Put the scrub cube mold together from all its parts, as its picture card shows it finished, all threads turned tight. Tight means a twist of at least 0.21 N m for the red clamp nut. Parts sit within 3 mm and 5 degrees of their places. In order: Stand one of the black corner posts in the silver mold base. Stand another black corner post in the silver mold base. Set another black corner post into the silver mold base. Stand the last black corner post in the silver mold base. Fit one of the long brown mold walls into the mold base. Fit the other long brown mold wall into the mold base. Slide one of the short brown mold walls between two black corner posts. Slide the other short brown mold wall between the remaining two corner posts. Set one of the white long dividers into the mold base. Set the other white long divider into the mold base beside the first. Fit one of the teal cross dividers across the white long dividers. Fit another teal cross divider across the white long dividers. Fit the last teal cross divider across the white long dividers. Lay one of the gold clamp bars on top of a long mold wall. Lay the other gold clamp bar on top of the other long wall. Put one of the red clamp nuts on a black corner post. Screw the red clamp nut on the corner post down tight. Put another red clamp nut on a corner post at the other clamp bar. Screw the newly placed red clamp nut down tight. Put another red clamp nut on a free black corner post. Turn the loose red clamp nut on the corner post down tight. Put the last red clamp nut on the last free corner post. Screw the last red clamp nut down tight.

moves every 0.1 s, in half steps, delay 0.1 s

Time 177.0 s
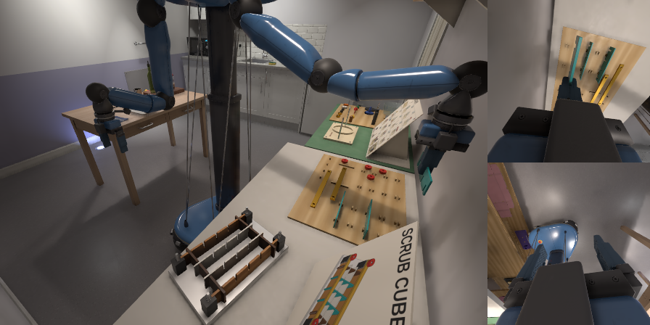C532 R364614462500600500410500544094e402581528 L616583374500600499412500547003e558534428

L402526479501474502500
L400526478499472502500
L400526478500472500500
L400526478500472500500
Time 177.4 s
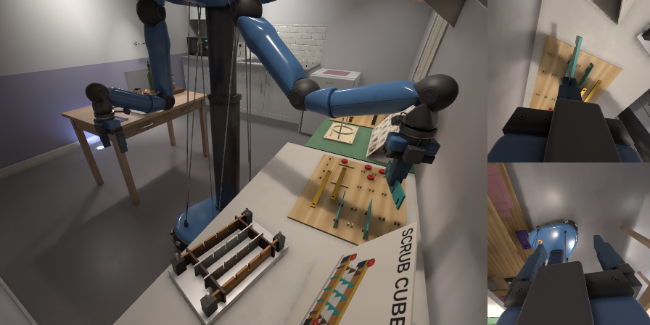C532 R364614462500600500410500544094e402581528 L594589369500600500404500529003e545548429

L400526478499472502500
L400526478499472502500
L401528476500472500500
L403528477500472500500
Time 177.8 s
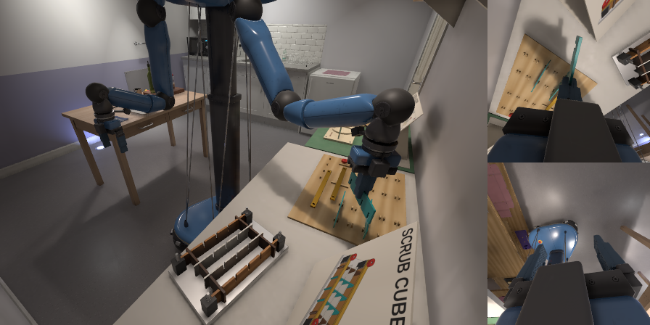C532 R364614462500600500410500544094e402581528 L572595364500600500400500508003e532557430

L402526479499472502500
L402524479499472502500
L401526476499472502500
L401526476499472502500
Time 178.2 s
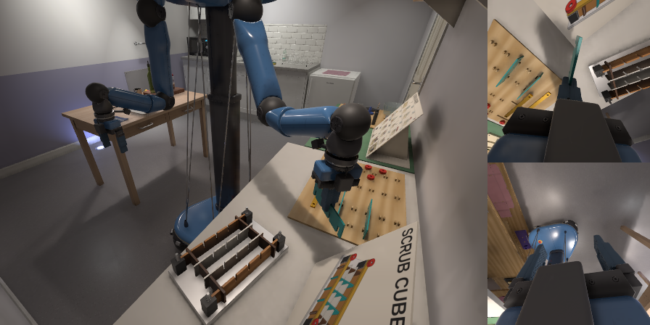C532 R364614462500600500410500544094e402581528 L550601359500600500401500486003e521562431

L400526478500472500500
L402526479500474500500
L402528479499474502500
L401526476499472502500
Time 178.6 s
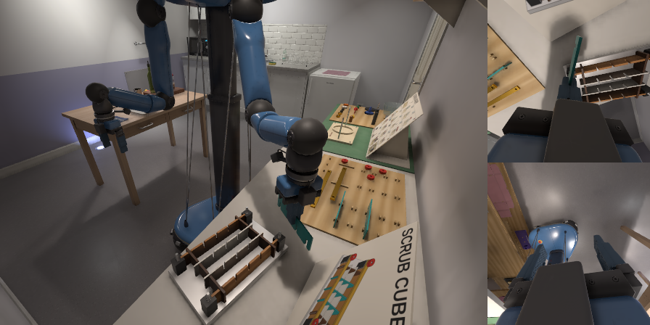C532 R364614462500600500410500544094e402581528 L528607354500600500406500466003e511564431

L401526476500472500500
L402526479500472500500
L402526479499472502500
L403524477499472502500
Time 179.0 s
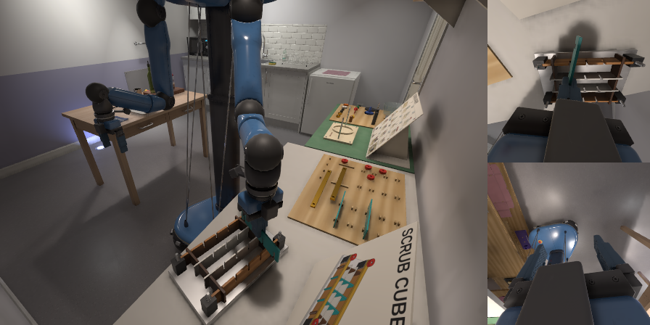C532 R364614462500600500410500544094e402581528 L506613349500600500416500446003e502563428

L410524479499476502500
L428522484500484500500
L449520488498490499500
L473514494
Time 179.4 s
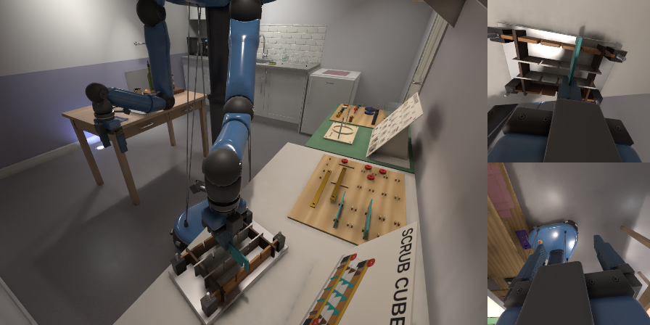C532 R364614462500600500410500544094e402581528 L487619344500600501426500433003e494559424

L490510499
hold
hold
hold
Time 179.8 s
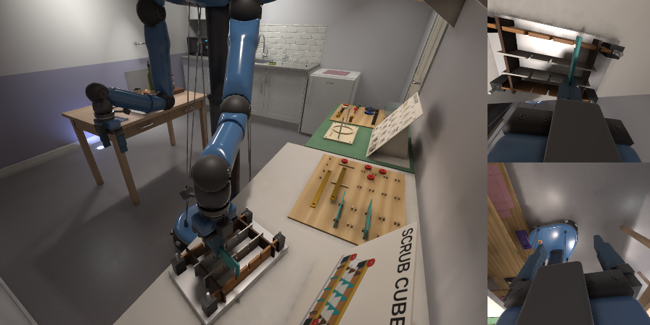C532 R364614462500600500410500544094e402581528 L483622343500600500428500431003e493558423

L500502500
L502506501502500501500
L502508501
L502510499
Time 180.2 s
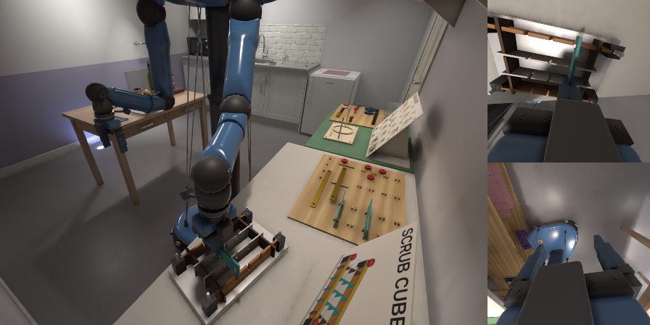C532 R364614462500600500410500544094e402581528 L483622343500600500427500431003e493558422

L502510501
L500506500
L500504500
L500504500
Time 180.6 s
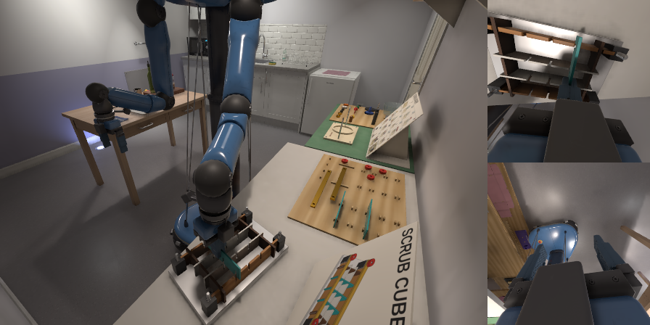C532 R364614462500600500410500544094e402581528 L483624343500600500428500431003e493557422

L500506500
L500506500
L500508500
L500510500
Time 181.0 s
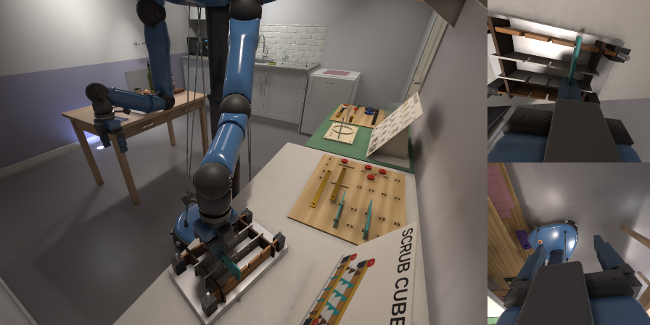C532 R364614462500600500410500544094e402581528 L483626343500600500428500431003e493557422

L500510500
L500510500
L500510500
L499510502
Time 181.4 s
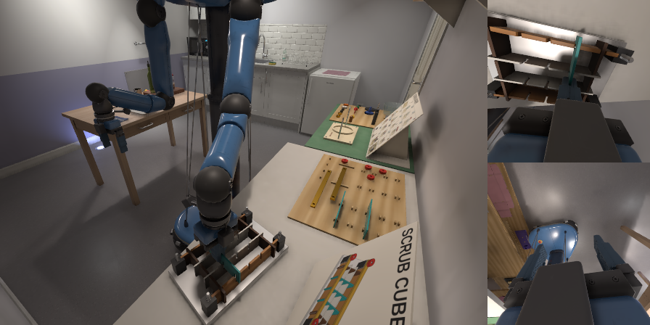C532 R364614462500600500410500544094e402581528 L483628343500600500428500431003e493556421

L499510502
L500510500
L500510500
L500510500
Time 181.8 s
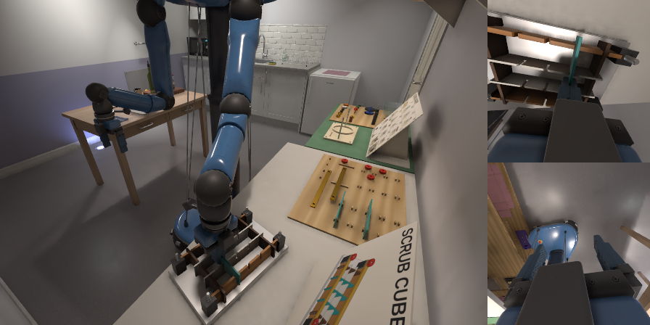C532 R364614462500600500410500544094e402581528 L483631343500600500428500431003e493556421

L500510500
L500510500
L502510501
L500510500
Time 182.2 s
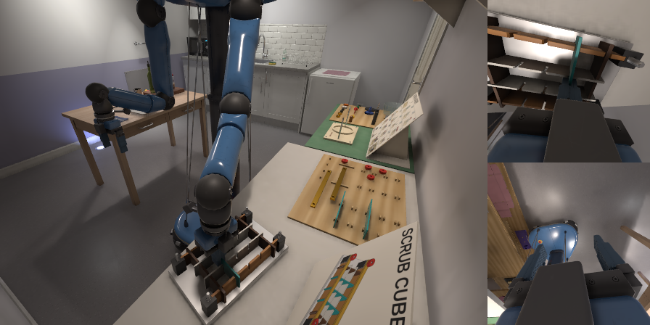C532 R364614462500600500410500544094e402581528 L483633343500600500428500431003e492555420

L500508500
L499508502
L500506500
L500504500
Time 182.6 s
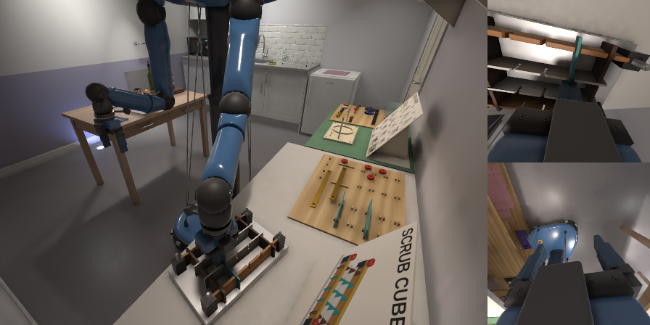C532 R364614462500600500410500544094e402581528 L483636343500600500428500431003e492555420

hold
hold
L500502500499500502510
hold
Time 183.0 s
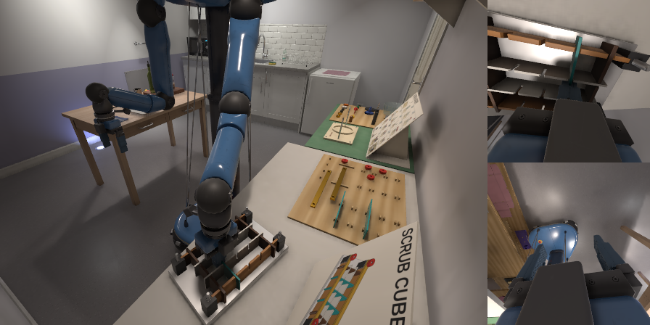C532 R364614462500600500410500544094e402581528 L483636343500600500428500431003e492555419

hold
L501502502502500501500
hold
R500498500
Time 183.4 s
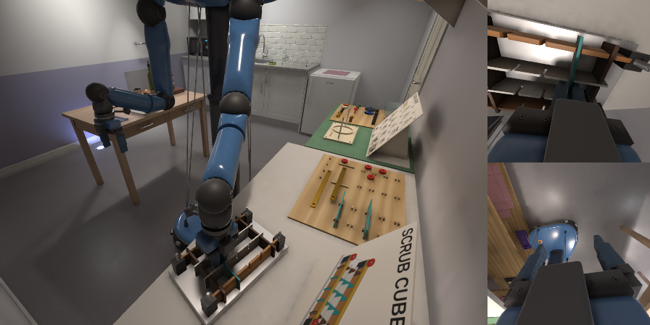C532 R364614462500600500410500544094e402581528 L483636344499600500428500431013e493555420

L500492500
L500476500
L500460500
L503452503
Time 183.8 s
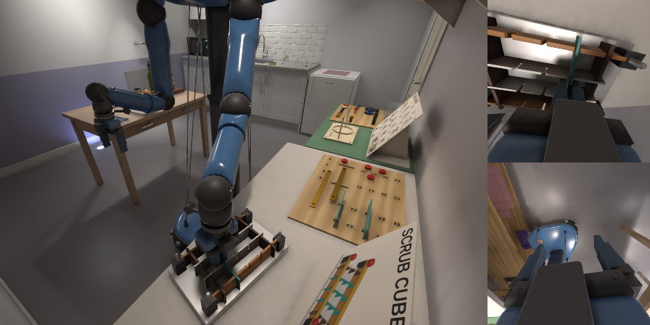C532 R364614462500600500410500544094e402581528 L483633343499600500428499431013e493555420

L515452506500502500500
L534458512500506500500
L556468522500512500500
L579480531500522500500
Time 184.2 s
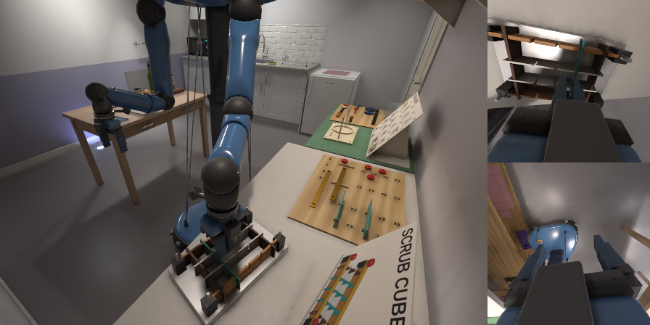C532 R364614462500600500410500544094e402581528 L488623345499600500425499434013e495559424

L594488535501530498500
L602494537501534498500
L602498537502534501500
L602500537502532501500
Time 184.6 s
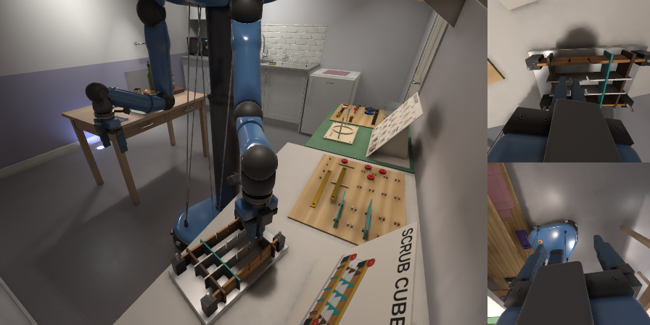C532 R364614462500600500410500544094e402581528 L509620353499600500412499452013e503565432

L602500537501534498500
L601502539501534498500
L602500537500534500500
L602500537500534500500
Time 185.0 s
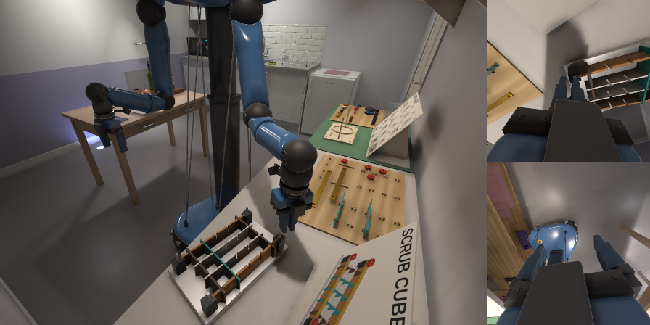C532 R364614462500600500410500544094e402581528 L532621361499600500403499476013e511568437

L602498537501532498500
L602498537501532498500
L600500537500534500500
L599500539500534500500
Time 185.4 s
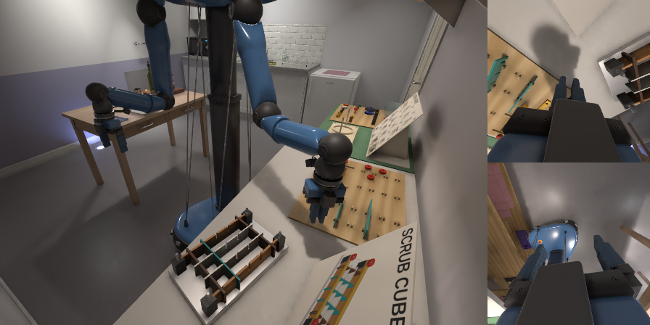C532 R364614462500600500410500544094e402581528 L555620369499600500400499501013e519568441

L602498537501534498500
L602498537499534498500
L602500537498534499500
L602502537500532500500
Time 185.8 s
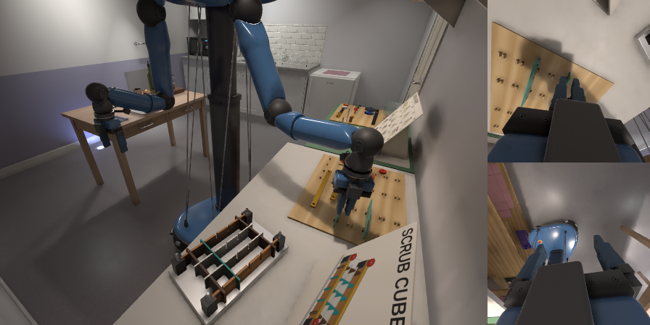C532 R364614462500600500410500544094e402581528 L574620376499600500403499524013e529566442

L598506536501532498500
L590516534501528498500
L575524528501522498500
L549530518
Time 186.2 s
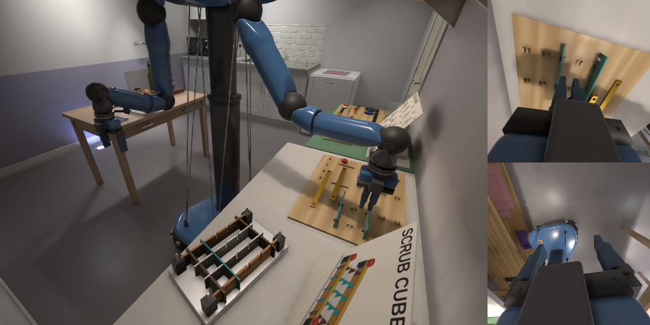C532 R364614462500600500410500544094e402581528 L598623385499600500412499548013e541560441

L524530509
L510522503
L502512501
L499504502500500500500
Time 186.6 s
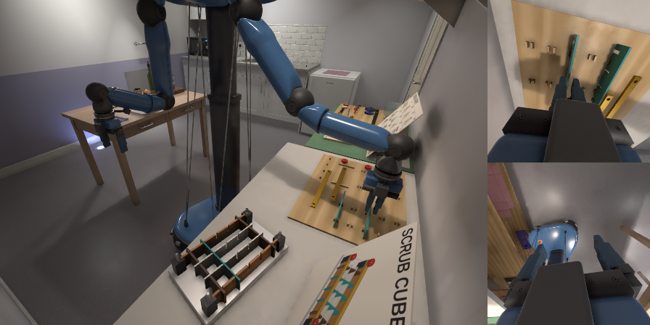C532 R364614462500600500410500544094e402581528 L603629387500600500414500550013e546556440

hold
hold
hold
L501510498500502500500
L501520496
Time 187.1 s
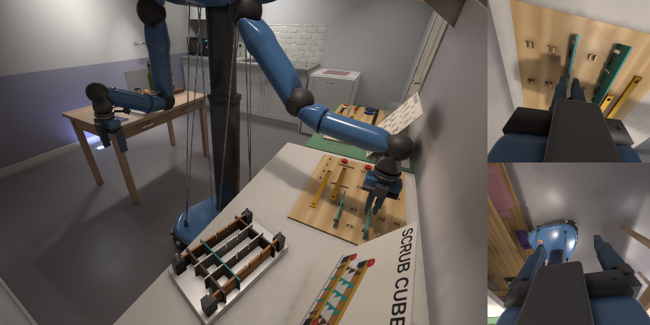C532 R364614462500600500410500544094e402581528 L603629387500600500414499550013e546556440

L501524498
L501524498498500499500
L500522500
L499518502
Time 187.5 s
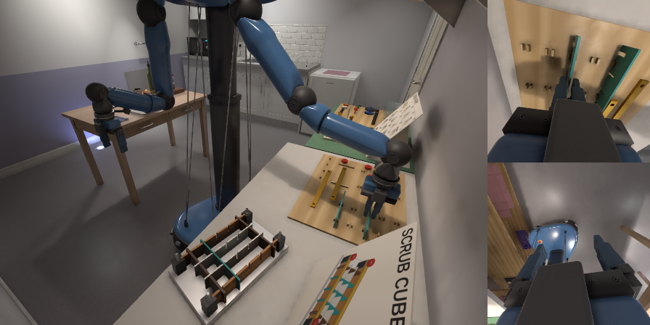C532 R364614462500600500410500544094e402581528 L604634387500600500414499551013e547554439

L499512502
L500506500
hold
hold
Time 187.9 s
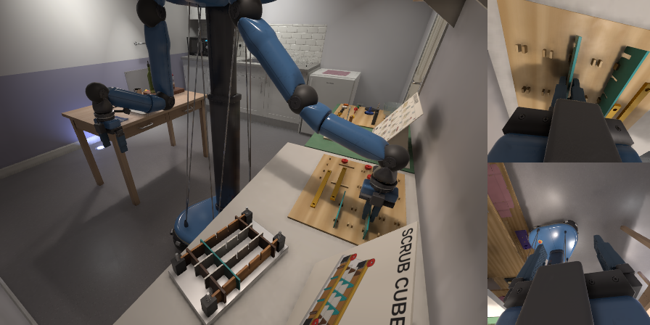C532 R364614462500600500410500544094e402581528 L603637387500600500414500551013e548553439

L500500500500500500487
hold
hold
hold
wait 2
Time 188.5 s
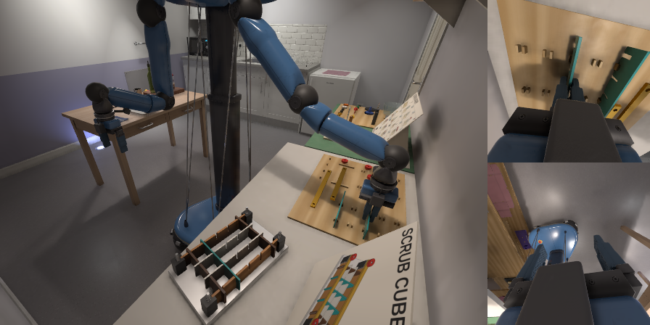C532 R364614462500600500410500544094e402581528 L604637387500600500414500551004e548553438

hold
hold
L500480500
L498462499
L494446498
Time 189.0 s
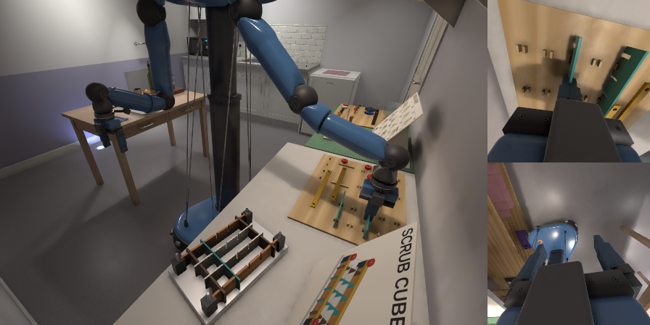C532 R364614462500600500410500544094e402581528 L604636387500600500414500551003e548554439

L487438496
L467440491500494500500
L447448483500486500500
L424460476502476501500
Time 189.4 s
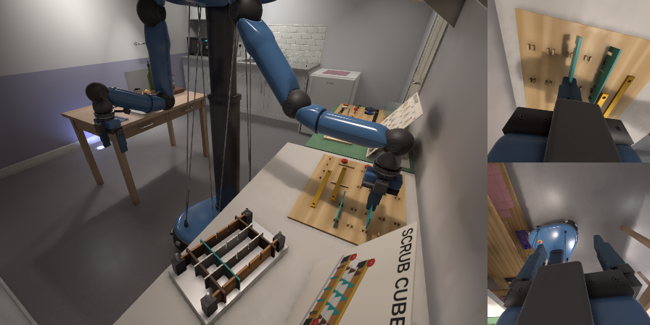C532 R364614462500600500410500544094e402581528 L600623385500600499413501550003e543559442

L406470471502468501500
L399480467499464502500
L397488467499464502500
L399496467501464502500
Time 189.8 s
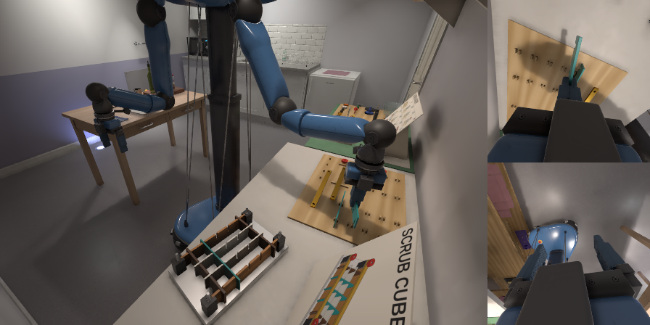C532 R364614462500600500410500544094e402581528 L581616379500600500404501529003e532565442

L399498467499464502500
L397500469500464500500
L397500467500464500500
L397500467499464502500
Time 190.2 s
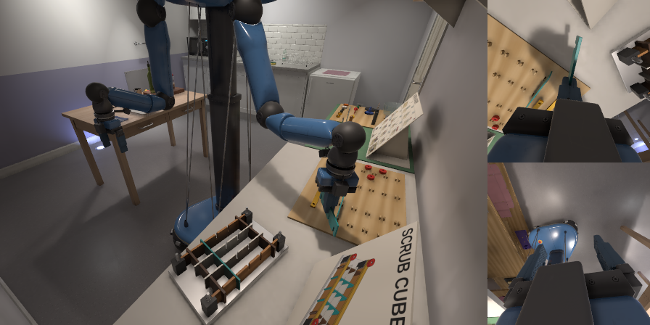C532 R364614462500600500410500544094e402581528 L558615372500600500400500502003e521569442

L397500467499464502500
L399500467499464502500
L399500467499464502500
L399500467500464500500
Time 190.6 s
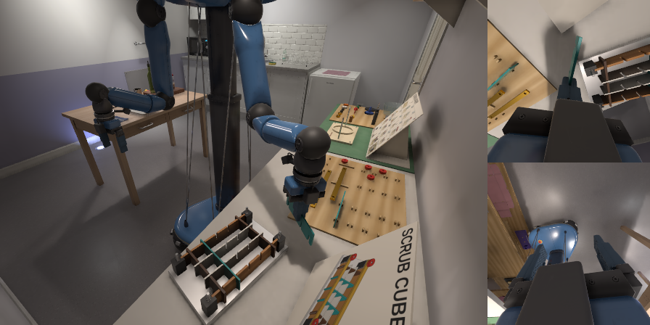C532 R364614462500600500410500544094e402581528 L535616365500600500403500474003e513570441

L397500469500464500500
L397500467499464502500
L399500467499464502500
L405504469499466502500
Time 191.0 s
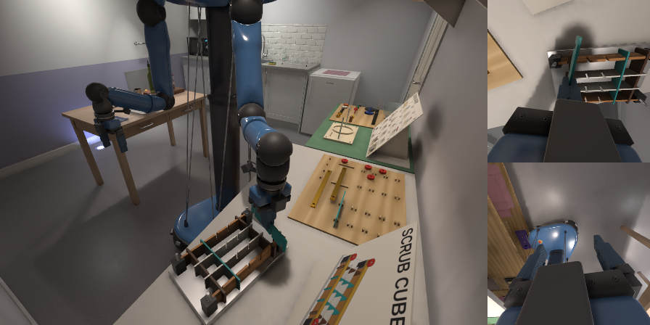C532 R364614462500600500410500544094e402581528 L513616358500600500414500449003e505568436

L413512471499470502500
L433520479500480500500
L458524488
L481522495
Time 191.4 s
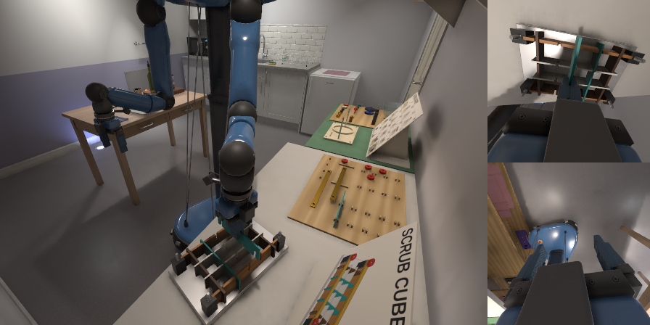C532 R364614462500600500410500544094e402581528 L494618352500600500427500432003e498565431

L496514499499500502500
L500504500
hold
L500500500
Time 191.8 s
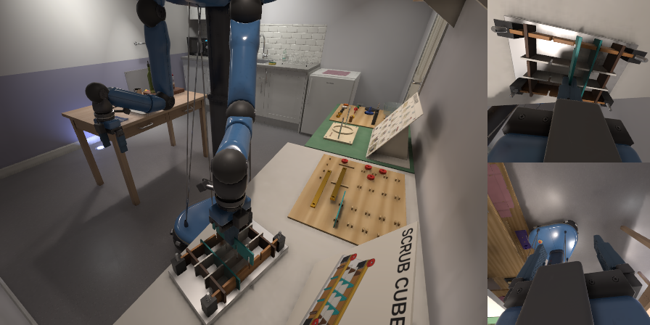C532 R364614462500600500410500544094e402581528 L491622351499600500427500431003e497564431

hold
hold
L500504500498500499500
L500508500
L500508500
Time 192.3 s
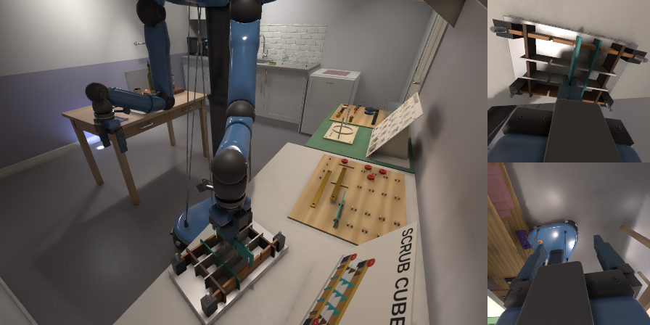C532 R364614462500600500410500544094e402581528 L491622351500600500427500431003e497564431

L500506500
L500506500
L500504500
L500504500
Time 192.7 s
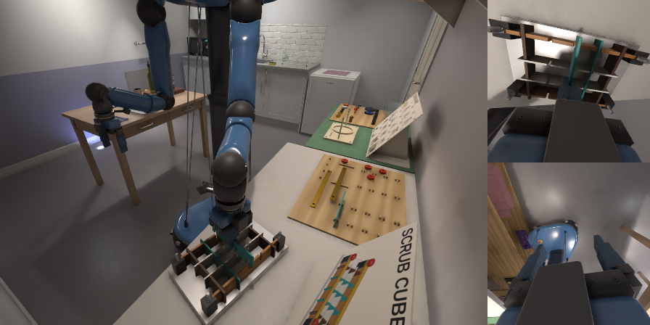C532 R364614462500600500410500544094e402581528 L491624351500600500427499431003e497565431

L500504500
L500506500
L499510502
L499510502
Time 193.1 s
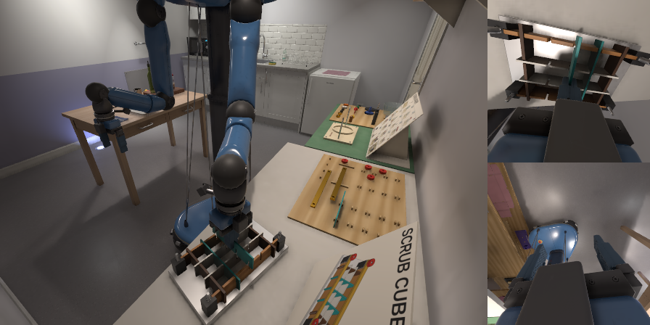C532 R364614462500600500410500544094e402581528 L491626351500600500427499431003e497564431

L500510500
L500510500
L500510500
L500510500
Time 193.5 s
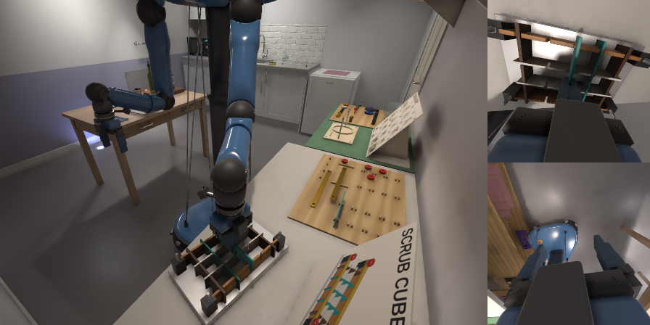C532 R364614462500600500410500544094e402581528 L491628351500600500427499431003e497564431

L500510500
L500510500
L500510500
L500510500
